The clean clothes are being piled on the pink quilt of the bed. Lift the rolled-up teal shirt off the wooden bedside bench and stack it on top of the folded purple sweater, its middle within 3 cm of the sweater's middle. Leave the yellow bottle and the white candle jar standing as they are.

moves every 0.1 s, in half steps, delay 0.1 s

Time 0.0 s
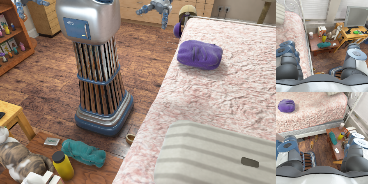C542 R371583502573548450442505419115t500428616i515570617m485570617e326493573 L518587479442542430419482556115t500572616i515429617m485429617e512500539

hold
L492500491504500501500
L479500476509498504500
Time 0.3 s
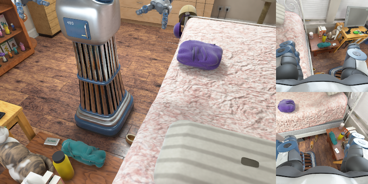C542 R371583502573548450442505419115t500428616i515570617m485570617e326493573 L518587479442542430419481556115t500572616i515429617m485429617e512500539

L463498456516496507500
L449500441522492508500
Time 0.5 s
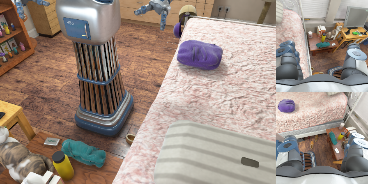C542 R371583502573548450442505419115t500428616i515570617m485570617e326493572 L515587476442544431419477554115t500572616i515429617m485429617e511500538

L439500429528490507500
L434498423529488504500
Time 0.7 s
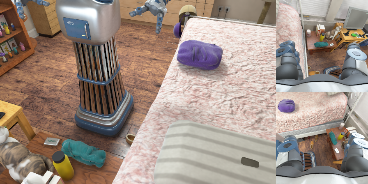C542 R371583502573548450442505419115t500428616i515570617m485570617e326493572 L509587468442548434418470549115t500572616i515429617m485429617e508498536

L431498420529484502500
L429500420529480500500
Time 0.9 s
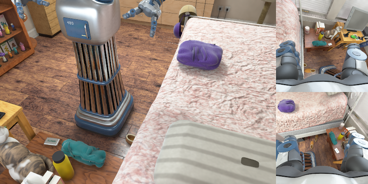C542 R371583502573548450442505419115t500428616i515570617m485570617e326493572 L501587460445554437417463541115t500572616i515429617m485429617e504497533

L428502425526476499500
L428502427524474495500
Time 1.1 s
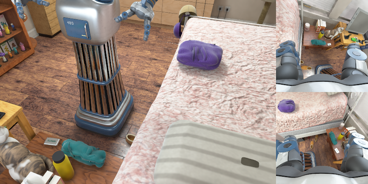C542 R371583502573548450442505419115t500428616i515570617m485570617e326493572 L494587451450561439414459531115t500572616i515429617m485429617e500496530

L431504430520470496500
L434506434517468495500
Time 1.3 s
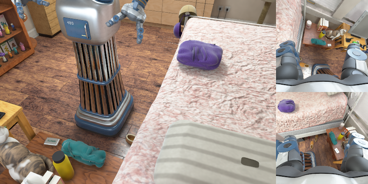C542 R371583502573548450442505419115t500428616i515570617m485570617e326493572 L486587443457567440411459518115t500572616i515429617m485429617e496495527

L435510440513466495500
L436512443509466496500
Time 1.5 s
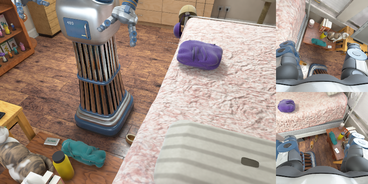C542 R371583502573548450442505419115t500428616i515570617m485570617e326493572 L479588435465571439409460505115t500572616i515429617m485429617e491495524

L439516449507464496500
L440520455505464497500e479522465
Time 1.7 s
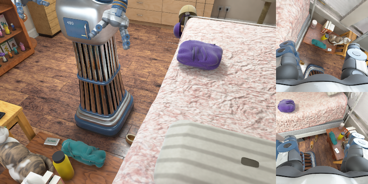C542 R370583502573548450442505419115t500428616i515570617m485570617e326493572 L472590429474574437408461491115t500572616i515429617m485429617e487496520

L442524465505464497500e512538467
L446524472504466497500
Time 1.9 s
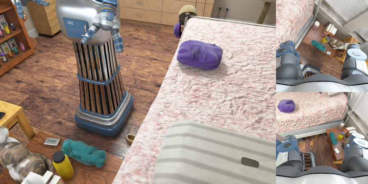C542 R370583502573548450442505419115t500428616i515570617m485570617e326493572 L465593425484576437410462478115t500572616i515429617m485429617e484498516

L449520467498464498500
L442528475498464498500
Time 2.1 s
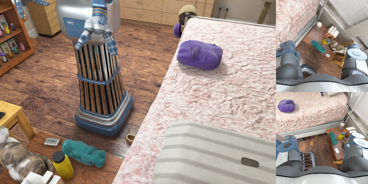C542 R371583502573548450442505419115t500428616i515570617m485570617e326493572 L459595421493576435413463466115t500572616i515429617m485429617e486503512

L435534482496464499500
L436540486494464499500
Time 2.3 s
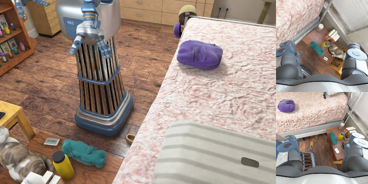C542 R371583502573548450442505419115t500428616i515570617m485570617e326493572 L452599419502575434419463455115t500572616i515429617m485429617e482507507

L437546492494464499500
L439550500494464501500
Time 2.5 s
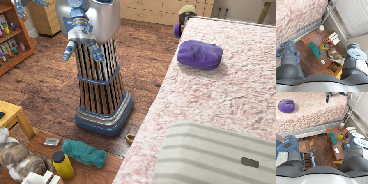C542 R370583502573548450442505419115t500428616i515570617m485570617e326493572 L445603417511574434425462445115t500572616i515429617m485429617e477512502

L438552504494464501500
L436556509492464502500
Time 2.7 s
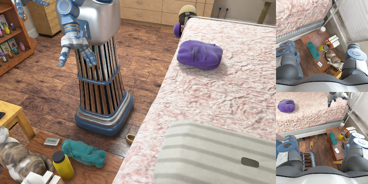C542 R371583502573548450442505419115t500428616i515570617m485570617e326493572 L438609417519573434434460436115t500572616i515429617m485429617e470518497

L437560513493464504500
L440560514493466507500
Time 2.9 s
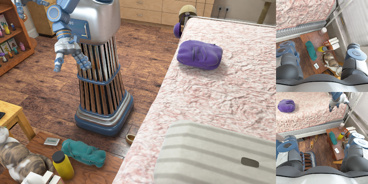C542 R370583502573548450442505419115t500428616i515570617m485570617e326493572 L431615418528571435443458429115t500572616i515429617m485429617e462525494

L445556513494468511500
L452548514496472511500
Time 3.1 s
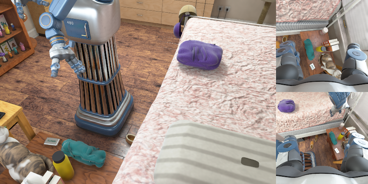C542 R370583502573548450442505419115t500428616i515570617m485570617e326493572 L425622419534571438454454424115t500572616i515429617m485429617e454532491

L462538512498478511500
L473526507500484510500
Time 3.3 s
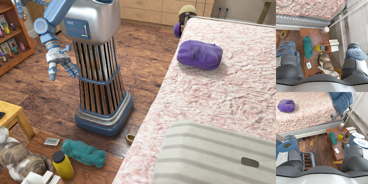C542 R370583502573548450442505419115t500428616i515570617m485570617e326493572 L420627421537571440464452420115t500572616i515429617m485429617e448539490

L484514503499490506500
L494506501
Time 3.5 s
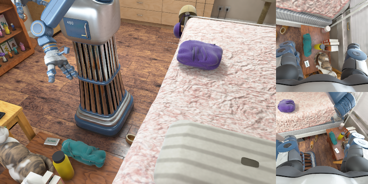C542 R370583502573548450442505419115t500428616i515570617m485570617e326493572 L417630421538573442470451418115t500572616i515429617m485429617e446542490

hold
hold
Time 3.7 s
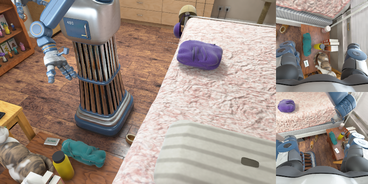C542 R370583502573548450442505419115t500428616i515570617m485570617e326493572 L417630421538573443471450418115t500572616i515429617m485429617e445543490

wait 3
L500496500
hold
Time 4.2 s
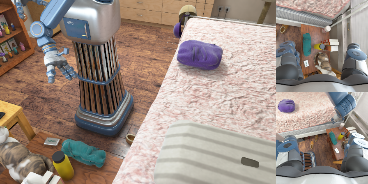C542 R370583502573548450442505419115t500428616i515570617m485570617e326493572 L417630421538573442471450418115t500572616i515429617m485429617e445543490

hold
hold
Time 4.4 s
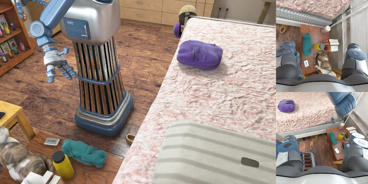C542 R370583502573548450442505419115t500428616i515570617m485570617e326493572 L417630421538573442471450418115t500572616i515429617m485429617e445543490

L500500502
R500504502e500506502 L500506502e502504500
R500512502e500512502 L502512500e502512500
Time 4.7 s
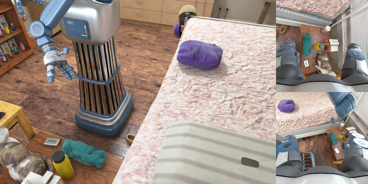C542 R370583502573548450442505419115t500428616i515570617m485570617e326493572 L417630421538573442471450418115t500572616i515429617m485429617e445543490

R500518502e502520502 L502518500e502518500
R500522500e502524502 L500522500e502522500
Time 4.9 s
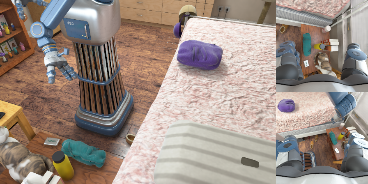C542 R370585502573548450442505419115t500428616i515570617m485570617e325495572 L417631421538573442471450418115t500572616i515429617m485429617e445545490

R500530500e500532500 L498530502e502530500
R500536500e500538500 L500536502e502536500
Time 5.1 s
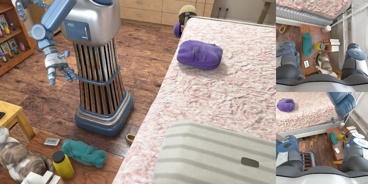C542 R370587502573548451442505419115t500428616i515570617m485570617e326497572 L417634421538573442471450418115t500572616i515429617m485429617e445547490

R500542502e500542500 L500542500e500542500
R500546502e497546496 L500546500e500544500
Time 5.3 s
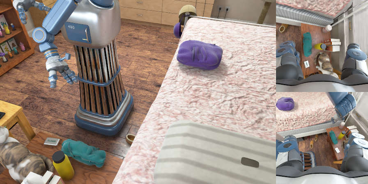C542 R370591502573548451442505419115t500428616i515570617m485570617e326501572 L417638421538573442471450418115t500572616i515429617m485429617e445551490

R500550500e495546493 L500550500e498546500
R500544500e497542496 L500544500e500542500
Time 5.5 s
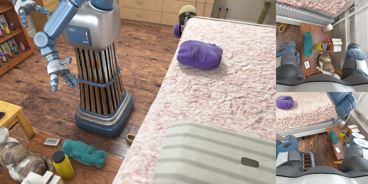C542 R370597502573548451442505419115t500428616i515570617m485570617e325506572 L417643421538573442471450418115t500572616i515429617m485429617e445556490

R500540502e500540500 L500540500e500540500
R502540502e500540500 L500538502e502538500
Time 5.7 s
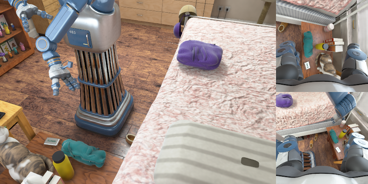C542 R370602502573548450442505419115t500428616i515570617m485570617e325511571 L417648421538573442471450418115t500572616i515429617m485429617e444561490

R502540502e500540500 L500540502e502538500
R500536500e500538502 L500536502e502536500
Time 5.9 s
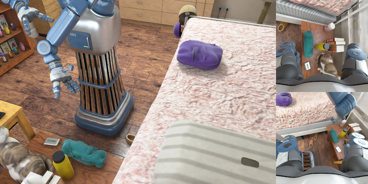C542 R371606502573548450442505419115t500428616i515570617m485570617e325516571 L417653421538573442471450418115t500572616i515429617m485429617e444566490

R500538500e500538502 L500538500e500536500
R500538502e502538502 L500538500e500538500
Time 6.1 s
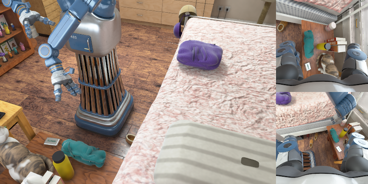C542 R371610502573548450442505419115t500428616i515570617m485570617e325520571 L417657421538573442471450418115t500572616i515429617m485429617e445570490

R500540502e500540500 L500540502e502540500
R500538500e500540500 L500538502e502538500
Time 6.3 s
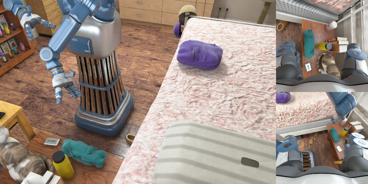C542 R371615502573548450442505419115t500428616i515570617m485570617e325524571 L417661421538573442471450418115t500572616i515429617m485429617e444574490

R500538500e500540500 L500538500e502538500
R500538502e500538502 L500538500e502538500
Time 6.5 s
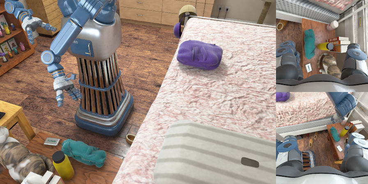C542 R370619502573548450442505419115t500428616i515570617m485570617e325529571 L417666421538573442471450418115t500572616i515429617m485429617e445579490

R500540502e500540500 L500540500e500540500
R500540500e500542500 L500540500e500540500
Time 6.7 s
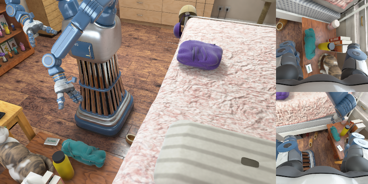C542 R370623502573548451442505419115t500428616i515570617m485570617e325533572 L417670421538573442471450418115t500572616i515429617m485429617e445583490

R500540500e500542500 L500540500e502538500
R500538500e500540500 L500538502e502538500
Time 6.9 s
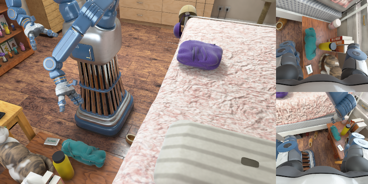C542 R370628502573548450442505419115t500428616i515570617m485570617e325538571 L417675421538573442471450418115t500572616i515429617m485429617e444588490

R500538502e500538500 L500538502e502538500
R500538502e500538500 L500538500e500538500
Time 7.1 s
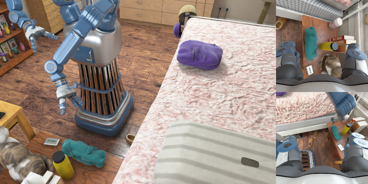C542 R370632502573548450442505419115t500428616i515570617m485570617e325542572 L417679421538573442471450418115t500572616i515429617m485429617e445592490

R502540502e500540500 L500538500e500538500
R502538500e502540500 L500538500e500538500
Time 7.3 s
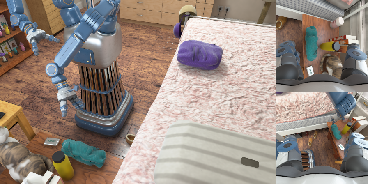C542 R370637502573548450442505419115t500428616i515570617m485570617e325546572 L417683421538573442471450418115t500572616i515429617m485429617e445596490

R500538500e502540502 L500538502e502538500
R500540500e500542500 L500540500e502540500
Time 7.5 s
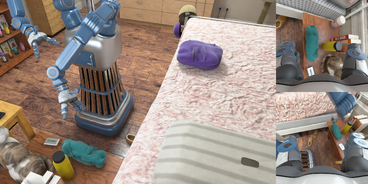C542 R371641502573548451442505419115t500428616i515570617m485570617e325551571 L417688421538573443471450418115t500572616i515429617m485429617e444601490

R500540502e500540500 L500540500e502540500
R500538500e500538500 L500538500e500538500
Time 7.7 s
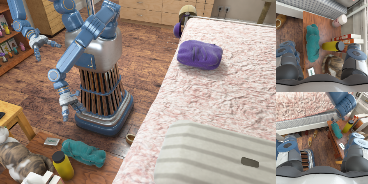C542 R371645502573548451442505419115t500428616i515570617m485570617e325555572 L417692421538573442471450418115t500572616i515429617m485429617e445605490

R500540500e500540500 L500540502e500538500
R500542502e500542500 L500542502e500540500
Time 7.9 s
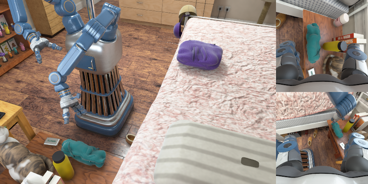C542 R371650502573548450442505419115t500428616i515570617m485570617e325559571 L417696421538573442471450418115t500572616i515429617m485429617e445609490

R500542502e500542500 L500542500e502540500
R500540500e500540500 L500540500e502540500
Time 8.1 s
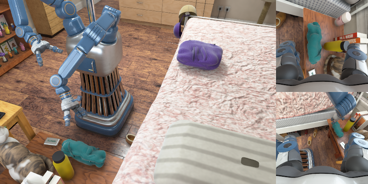C542 R371654502573548450442505419115t500428616i515570617m485570617e325564571 L417701421538573442471450418115t500572616i515429617m485429617e444614490

R500540500e500540500 L500540500e502538500
R500538502e500540502 L500538500e502538500
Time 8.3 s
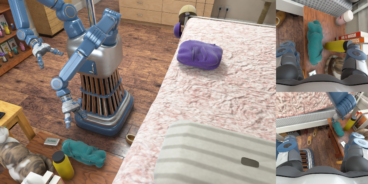C542 R371659502573548450442505419115t500428616i515570617m485570617e325568571 L417706421538573442471450418115t500572616i515429617m485429617e444618490

R500538502e500540502 L500538500e502538500
R500540500e500540500 L500538502e502538500
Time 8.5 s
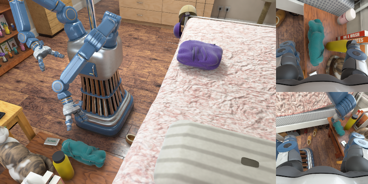C542 R371663502573548451442505419115t500428616i515570617m485570617e325573571 L417710421538573442471450418115t500572616i515429617m485429617e444623490

R500538500e500540500 L500538502e502538500
R500538500e500540500 L500538500e500538500
